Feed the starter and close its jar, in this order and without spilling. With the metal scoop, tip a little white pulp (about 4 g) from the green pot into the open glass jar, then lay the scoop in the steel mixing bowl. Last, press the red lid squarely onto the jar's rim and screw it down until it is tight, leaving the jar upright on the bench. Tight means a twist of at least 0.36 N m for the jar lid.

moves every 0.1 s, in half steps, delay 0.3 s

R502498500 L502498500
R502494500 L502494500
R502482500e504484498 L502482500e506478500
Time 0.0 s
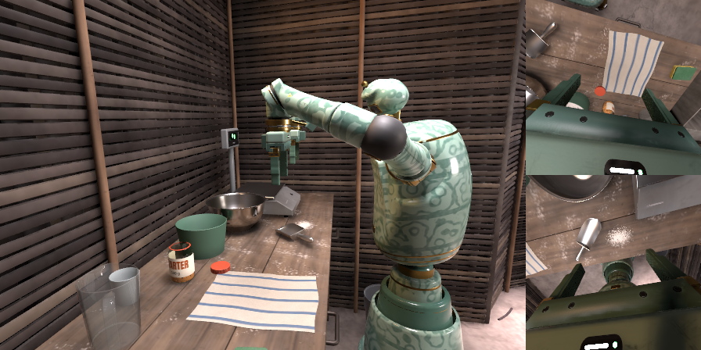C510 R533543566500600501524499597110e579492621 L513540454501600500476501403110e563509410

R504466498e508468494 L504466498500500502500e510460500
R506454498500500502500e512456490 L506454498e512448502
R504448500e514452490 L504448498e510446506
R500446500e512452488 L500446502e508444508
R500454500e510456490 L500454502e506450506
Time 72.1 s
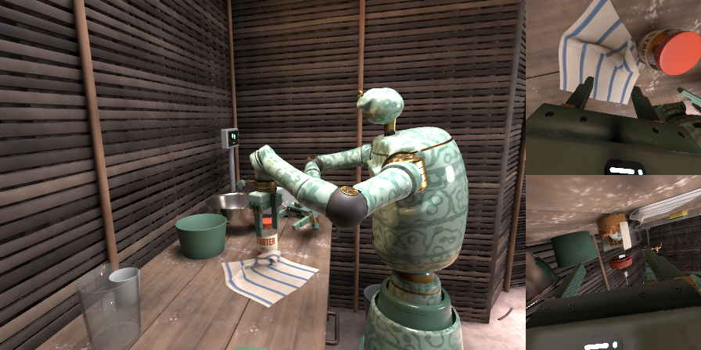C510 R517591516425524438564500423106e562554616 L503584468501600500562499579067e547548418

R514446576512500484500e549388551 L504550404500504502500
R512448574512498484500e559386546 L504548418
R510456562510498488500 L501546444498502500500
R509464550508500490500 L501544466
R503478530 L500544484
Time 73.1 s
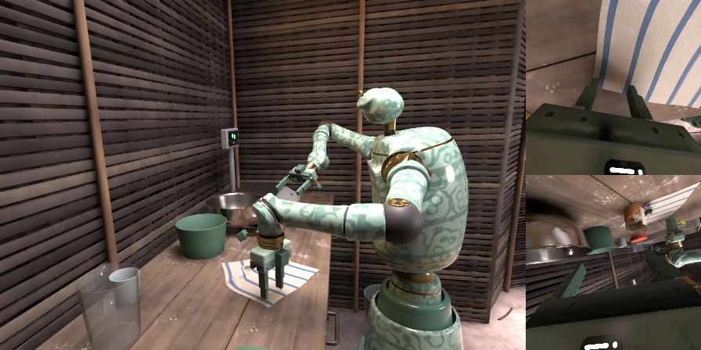C510 R522570547432547444564500423106e581513640 L505609432500600500566500576050e569552401

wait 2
L502502500
L502506500
L502510500
hold
L502508500
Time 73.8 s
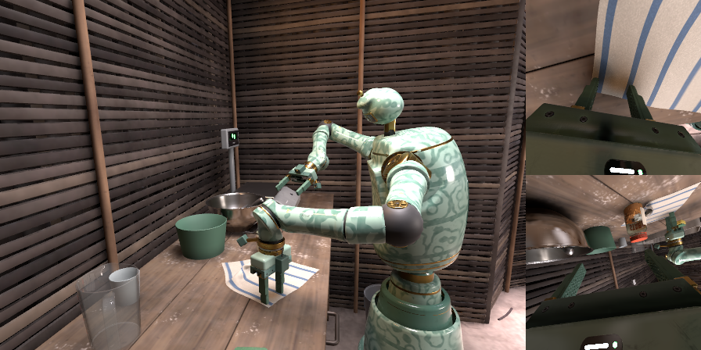C510 R522570547432547444564500423106e581513639 L505612432500600500565500576050e569553401

L502506500500500498490
L502504500500500498490
L500504500500500500490
L500502500500500500490
L502502500500500500490
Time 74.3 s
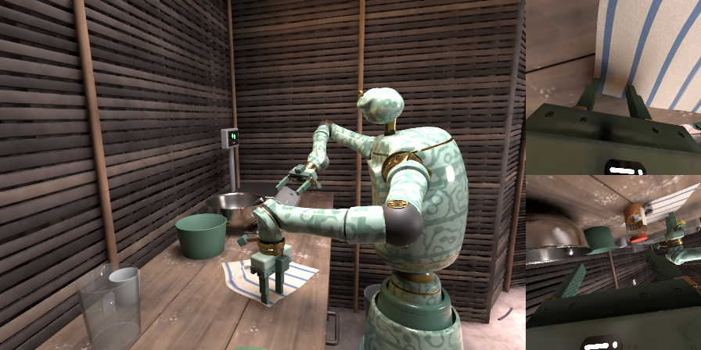C510 R522570547432547444564500423106e581513639 L505612432500600500566500576040e569553401

L502504500500500500490
L502504500500500500490
L502502500500500500490
L500502500500500500492
L500504500500500500494
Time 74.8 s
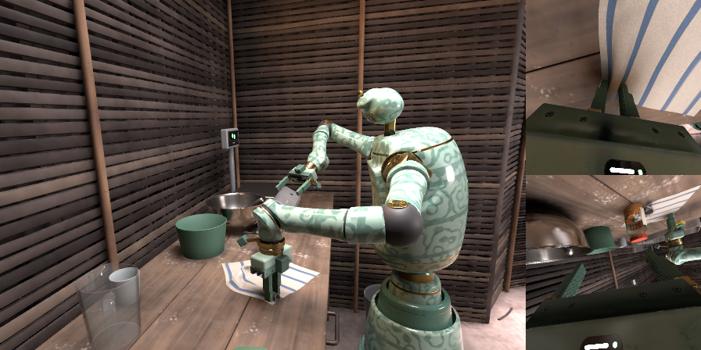C510 R522570547432547444564500423106e581513639 L505612432500600500565500576021e569553401

L502502500500500500494
L502502500502500500494
L500502500502500500495
hold
hold
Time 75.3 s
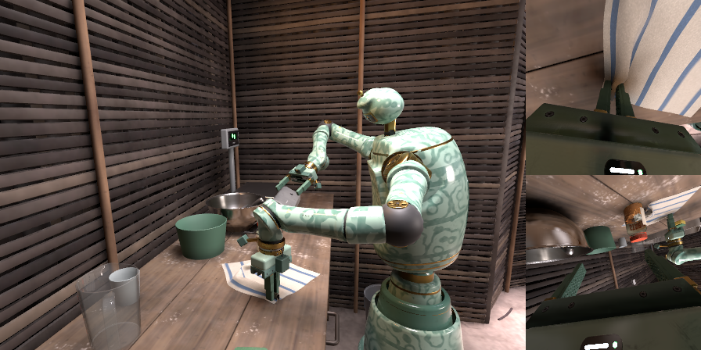C510 R522570547432547444564500423106e581513639 L505612432499600499565501576010e569553401

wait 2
L504498496500498500500
L510494492500494498500
L520490483500488498500
L529488473500482500500
L537492463500476500500
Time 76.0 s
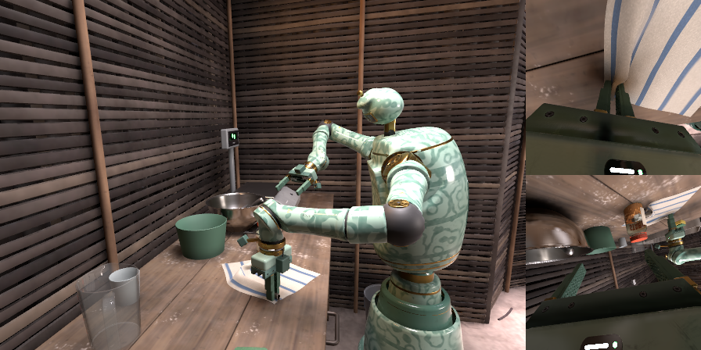C510 R522570547432547444564500423106e581513639 L505612432500600500564500576010e570552401

L543496455500472498500
L539498449500470498500
L533500445500472500500
L525502445500474500500
L519500444500476500500
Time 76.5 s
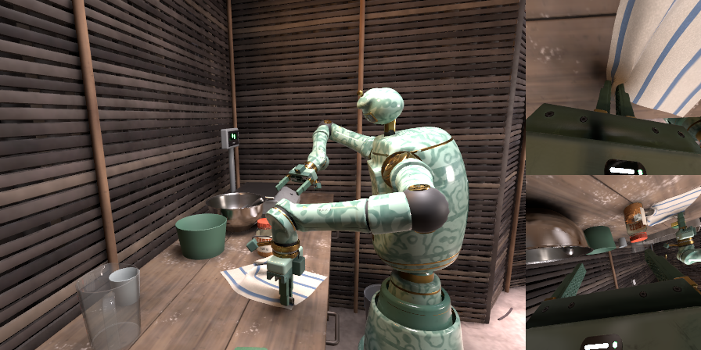C510 R522570547432547444564500423106e581513639 L514610423500600500547500588010e578543397

L513500454500480500500
L509500464498484500500
L505500480
hold
L502498500500500500500
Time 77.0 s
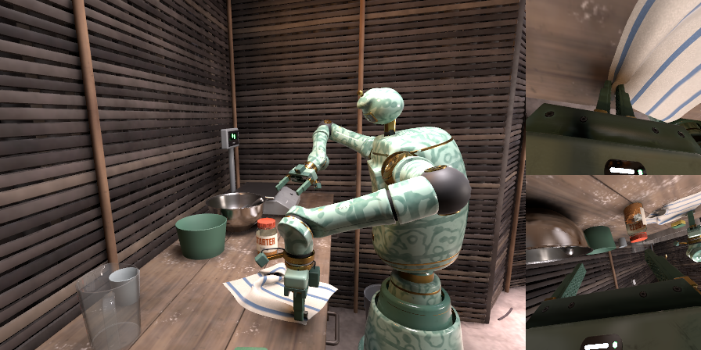C510 R522570547432547444564500423106e581513639 L520610409500600500526500597010e586534394

hold
hold
L500500500
hold
L500500500500500500540
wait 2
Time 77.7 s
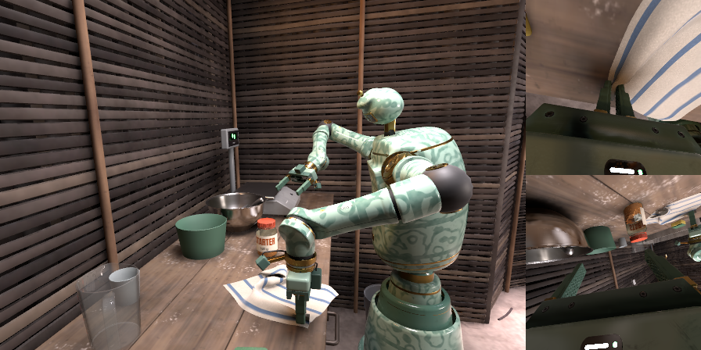C510 R522570547432547444564500423106e581513639 L520610407500600500524500597010e587533394

hold
L500492500
L500474502
L494460508500496500500
L482456518500488500500
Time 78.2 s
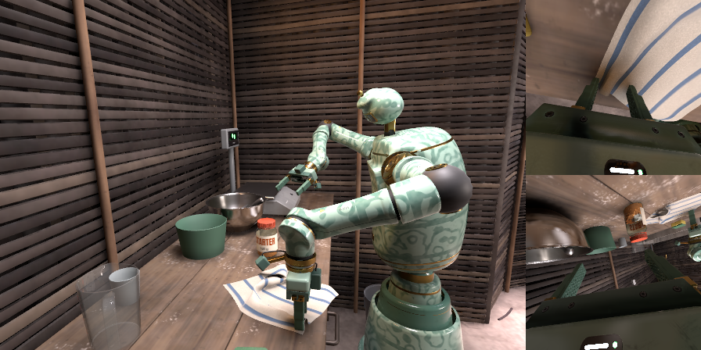C510 R522570547432547444564500423106e581513639 L520610407501600500524500597050e587533394

L465460533500480500500
L445472553500472498500
L428484566500462498500
L418494576500456500500
L414498582500454500500e400574561
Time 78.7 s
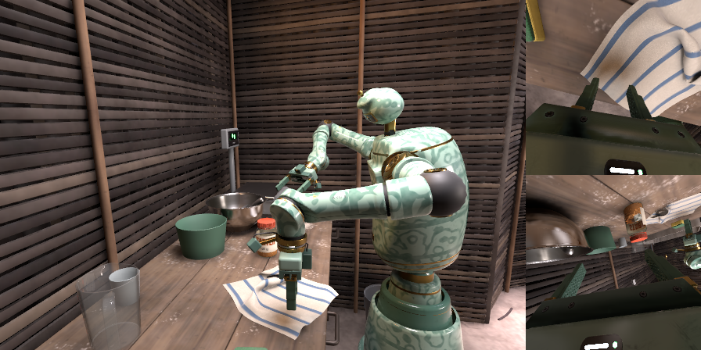C510 R522570547432547444564500423106e581513639 L514600413500600499513501599050e585535395

L412500584500454500500
L416500580498456502500
L430508568498462502500
L447516551498472500500
L467526531498482502500
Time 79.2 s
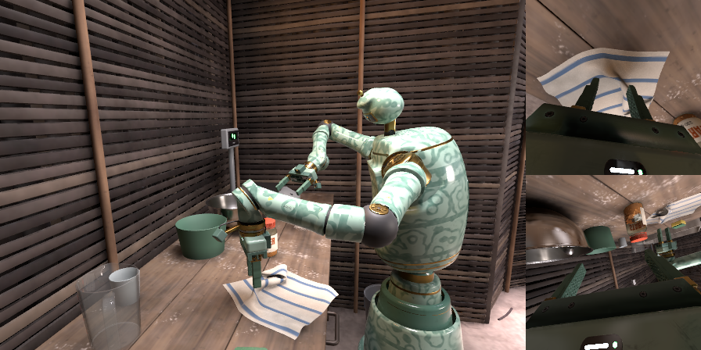C510 R522570547432547444564500423106e581513639 L491599433501600501471500596050e560556408

L484534518498490502500
L494538506
L498536500
L500528498
L502520500
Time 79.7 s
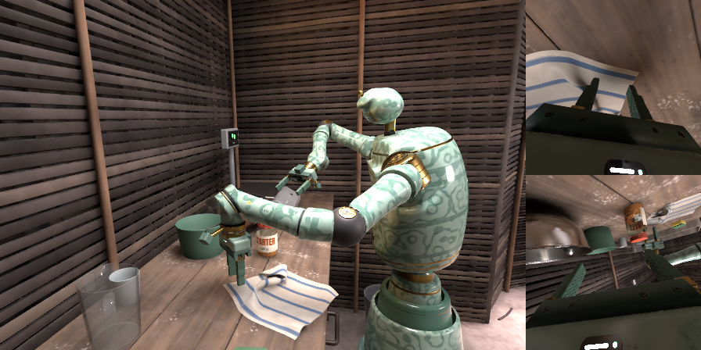C510 R522570547432547444564500423106e581513639 L480606443501600499453501588050e547561421

hold
hold
hold
L502500500
L502506500
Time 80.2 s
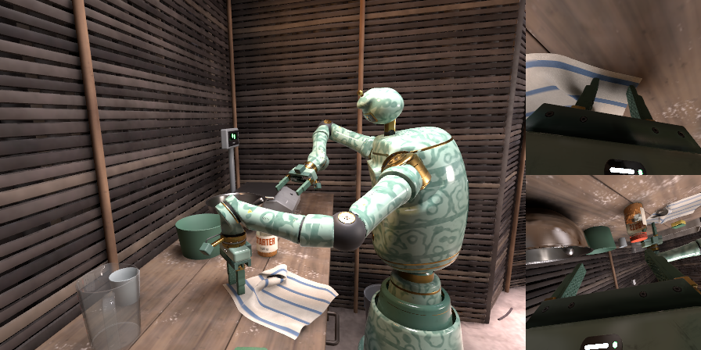C510 R522570547432547444564500423106e581513639 L480612443501600499453501588050e548564422

L500508500
L500508500
L500510500
R500500500 L502508500
L502506500500500500490
L500504500500500500490
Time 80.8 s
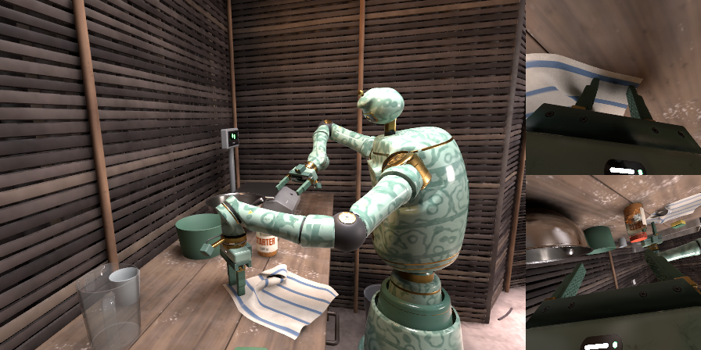C510 R522570547432547444564500423106e581513639 L480612443500600500453501588050e548564422

L500504498500500498490
L502504498500500498490
L502502500500500500490
L502502500500500500490
L502504500500500500490
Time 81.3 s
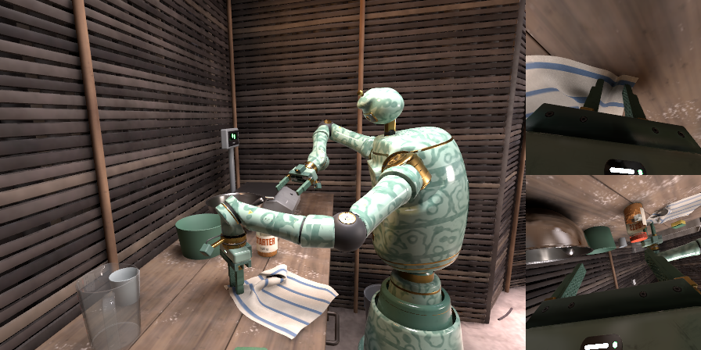C510 R522570547432547444564500423106e581513640 L480612443501600500453500588030e548564422

L500504500500500500490
L500502500500500500493
L500502498500500500495
L502504500
L502504500
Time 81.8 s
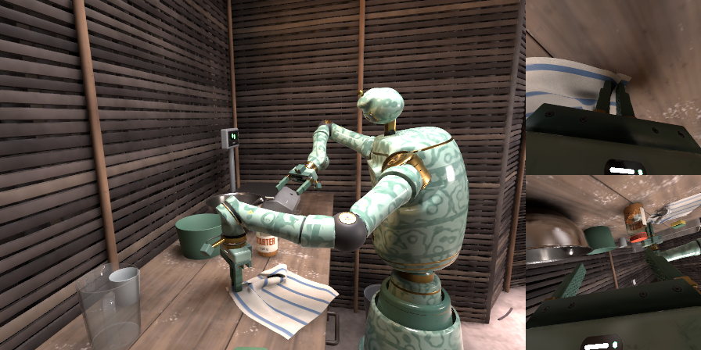C510 R522570547432547444564500423106e581513639 L480612443500600500453500588006e548564422

hold
hold
L500502500
hold
hold
hold
L502504500
hold
hold
L502502500
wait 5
L500504500
hold
L502502500
hold
hold
hold
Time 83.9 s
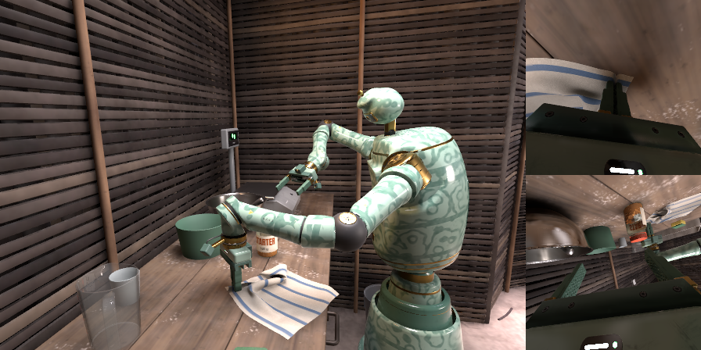C510 R522570547432547444564500423106e581513639 L480612443500600500453500588002e548564422

hold
hold
hold
L500504500
hold
L502502500
hold
hold
hold
hold
L500504500
hold
L502502500
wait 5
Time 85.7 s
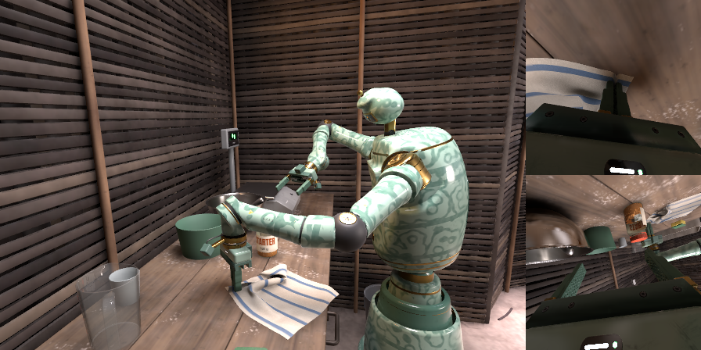C510 R522570547432547444564500423106e581513639 L480612443500600500453500588002e548564422

hold
L498498498500498500500
L494494496500494500500
L486490494500486502500
L478488491498480506500
L470490489498474508500
L464494485498470510500
L464496483498468510500
L464496481498466510500
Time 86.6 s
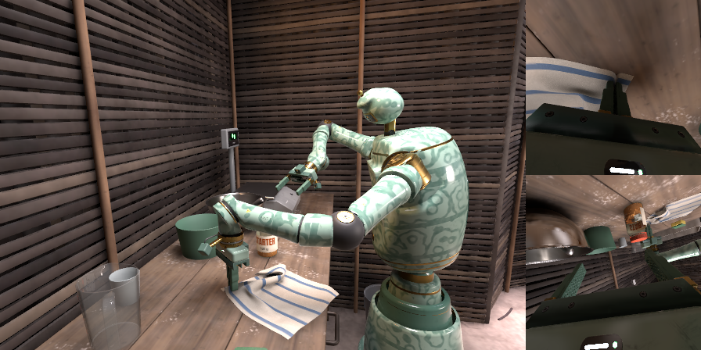C510 R522570547432547444564500423106e581513639 L477611441498600499444500583002e547563423

L469498475500466512500
L473498467500466512500
L475498459500466512500
L479498457502468512500
L483500456502470510500
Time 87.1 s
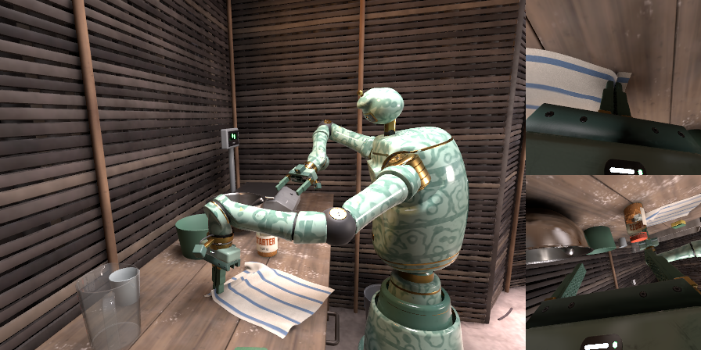C510 R522570547432547444564500423106e581513639 L467610436490599496422495562002e544562427

L485500458502470510500
L487500466500476508500
L493500472500482506500
L496498486500490504500
hold
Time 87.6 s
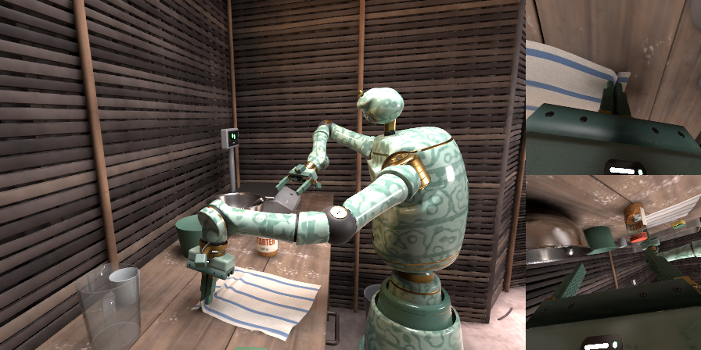C510 R522570547432547444564500423106e581513639 L462610425482598493408485536002e543561426

hold
L500500500
hold
L500498500500500500537
hold
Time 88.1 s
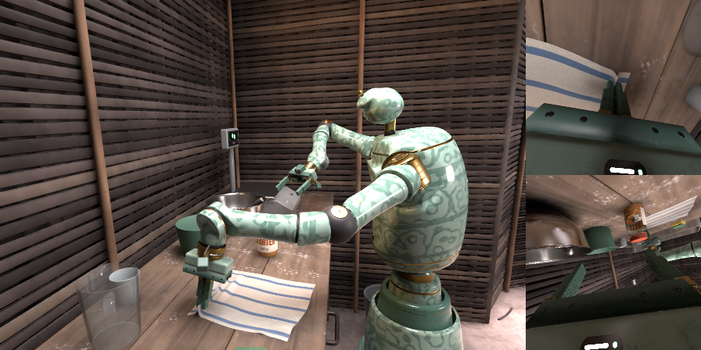C510 R522570547432547444564500423106e581513639 L461610421480598492405483528002e543561426

hold
hold
L502494502
L504478504
L508462508498502502507
L515448522496508502500
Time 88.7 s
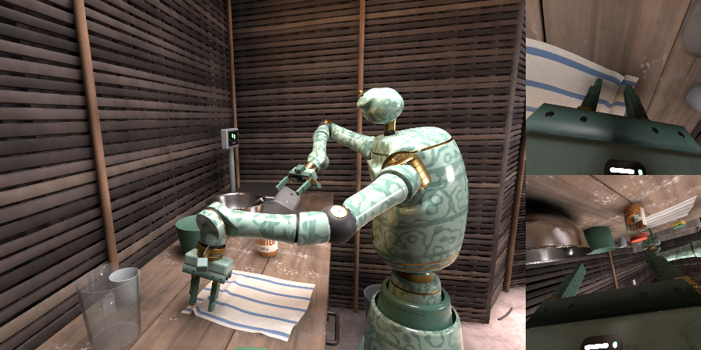C510 R522570547432547444564500423106e581513639 L460610421480598491405483528039e543561426

L525442539494512502514
L535442559490518504500
L544444573488522506515
L550446581486524506500
L552446583486526504514
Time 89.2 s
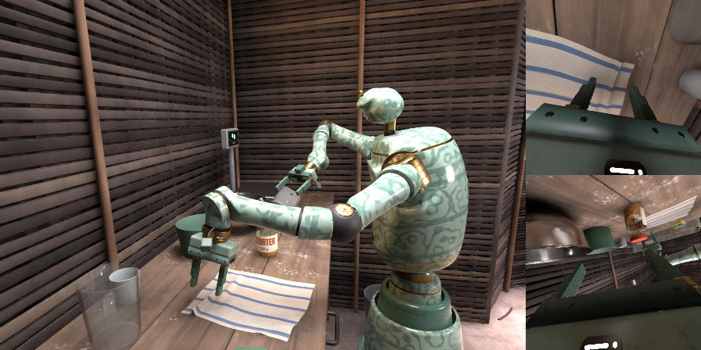C510 R522570547432547444564500423106e581513639 L464600426478597490407482533061e546559422

L552446585486526504500
L554448587486526504515
L554452589486526504500
L554458589484528504500
L556470593484528504500
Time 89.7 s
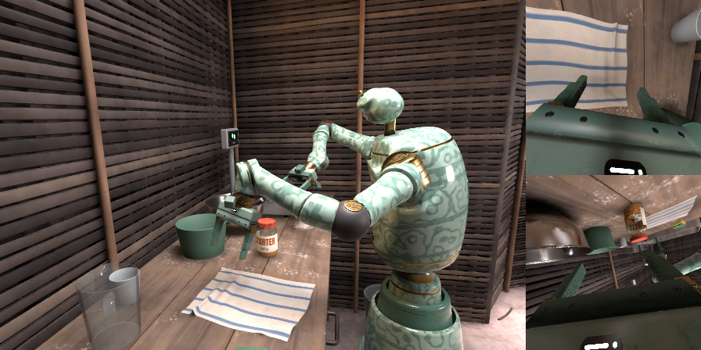C510 R522570547432547444564500423106e581513639 L476585448469593482419483556090e548556418

L556480595484528506500
L558488598484528506500
L560494598484528506500e465456547
L556496593484528506500e465444555
L550498583486526504500e468448559
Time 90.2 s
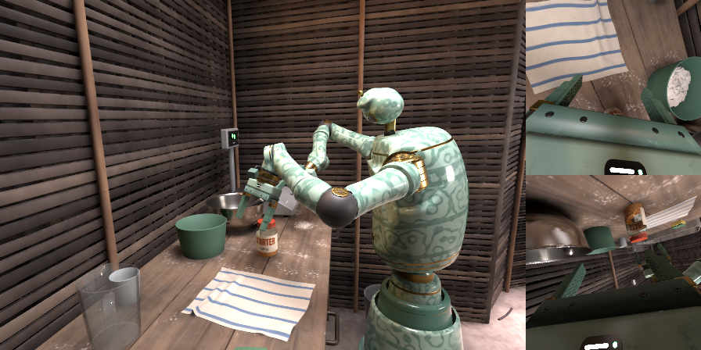C510 R522570547432547444564500423106e581513639 L491575473459588478437490577105e542549424

L542498569488520504500e475456555
L531498549492514502500e483464544
L515498524496508500500e493476522
hold
L502498500
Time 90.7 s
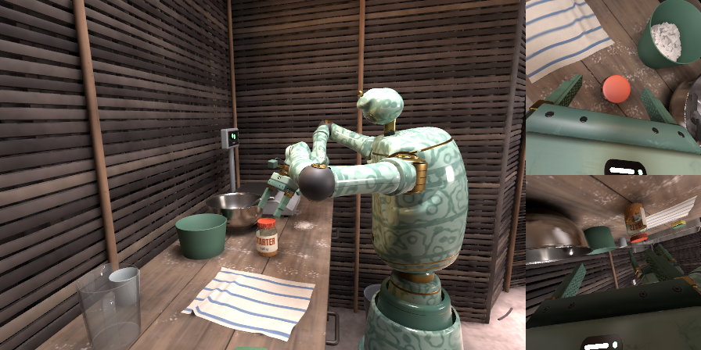C510 R522570547432547444564500423106e581513639 L504574497449583477457499590105e533536439

hold
L500502500
L500516500
L502532502
L502544502
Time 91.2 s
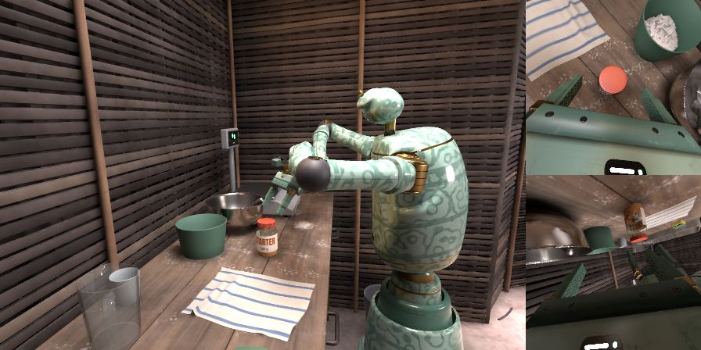C510 R522570547432547444564500423106e581513639 L506574500448582477460501592105e532533442

L500552502
L498552500
L494548498
L488544494e506550492
L484538492
